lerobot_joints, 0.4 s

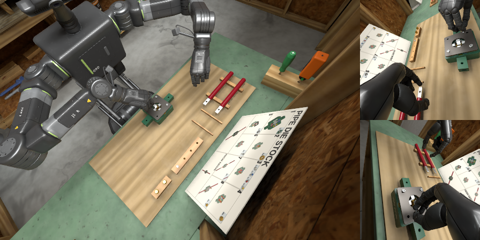R joints 109 40 -88 129 71 -63 48, 414 -23 94, 3 2 -100, 67 74 4, 2, tips 16 36 124, 24 54 125, 6 53 125, -10 42 59, -22 41 53. L joints 96 54 -68 99 100 -73 -15, 528 196 130, 0 0 -100, -50 87 0, 19, tips 15 -23 124, 15 -71 126, 6 -43 74, -10 -40 66, -22 -39 60. Torso joints 167. Base. Camera 819 -164 742, -33 25 -91, 76 64 -10
{"right_j1.pos": 109.0, "right_j2.pos": 39.8, "right_j3.pos": -88.1, "right_j4.pos": 129.0, "right_j5.pos": 71.4, "right_j6.pos": -63.3, "right_j7.pos": 47.5, "right_grip.pos": 3, "right_thumb_x.pos": 15.5, "right_thumb_y.pos": 36.2, "right_thumb_z.pos": 124.1, "right_index_x.pos": 23.9, "right_index_y.pos": 54.2, "right_index_z.pos": 124.7, "right_middle_x.pos": 5.9, "right_middle_y.pos": 53.1, "right_middle_z.pos": 125.1, "right_ring_x.pos": -10.3, "right_ring_y.pos": 41.6, "right_ring_z.pos": 59.0, "right_little_x.pos": -21.6, "right_little_y.pos": 40.8, "right_little_z.pos": 53.4, "left_j1.pos": 96.5, "left_j2.pos": 54.5, "left_j3.pos": -67.8, "left_j4.pos": 99.3, "left_j5.pos": 100.1, "left_j6.pos": -73.2, "left_j7.pos": -15.3, "left_grip.pos": 20, "left_thumb_x.pos": 15.2, "left_thumb_y.pos": -22.8, "left_thumb_z.pos": 124.3, "left_index_x.pos": 14.9, "left_index_y.pos": -71.0, "left_index_z.pos": 125.7, "left_middle_x.pos": 6.5, "left_middle_y.pos": -43.3, "left_middle_z.pos": 74.0, "left_ring_x.pos": -9.8, "left_ring_y.pos": -40.2, "left_ring_z.pos": 66.1, "left_little_x.pos": -21.6, "left_little_y.pos": -38.7, "left_little_z.pos": 59.9, "t1.pos": 166.9, "forward.pos": 0.0, "left.pos": 0.0, "turn_left.pos": 0.0}

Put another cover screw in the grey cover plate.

{"right_j1.pos": 108.6, "right_j2.pos": 39.8, "right_j3.pos": -88.1, "right_j4.pos": 129.8, "right_j5.pos": 71.7, "right_j6.pos": -62.8, "right_j7.pos": 46.9, "right_grip.pos": 0, "right_thumb_x.pos": 15.2, "right_thumb_y.pos": 41.2, "right_thumb_z.pos": 122.5, "right_index_x.pos": 23.1, "right_index_y.pos": 52.9, "right_index_z.pos": 124.6, "right_middle_x.pos": 5.6, "right_middle_y.pos": 49.8, "right_middle_z.pos": 123.5, "right_ring_x.pos": -10.6, "right_ring_y.pos": 41.8, "right_ring_z.pos": 58.8, "right_little_x.pos": -21.2, "right_little_y.pos": 40.8, "right_little_z.pos": 53.3, "left_j1.pos": 96.5, "left_j2.pos": 54.5, "left_j3.pos": -67.7, "left_j4.pos": 99.3, "left_j5.pos": 100.1, "left_j6.pos": -73.2, "left_j7.pos": -15.3, "left_grip.pos": 20, "left_thumb_x.pos": 15.1, "left_thumb_y.pos": -22.9, "left_thumb_z.pos": 124.3, "left_index_x.pos": 14.8, "left_index_y.pos": -71.4, "left_index_z.pos": 125.7, "left_middle_x.pos": 6.4, "left_middle_y.pos": -44.1, "left_middle_z.pos": 74.2, "left_ring_x.pos": -9.9, "left_ring_y.pos": -40.3, "left_ring_z.pos": 65.8, "left_little_x.pos": -21.4, "left_little_y.pos": -38.7, "left_little_z.pos": 60.0, "t1.pos": 166.9, "forward.pos": 0.0, "left.pos": -0.1, "turn_left.pos": 0.0}
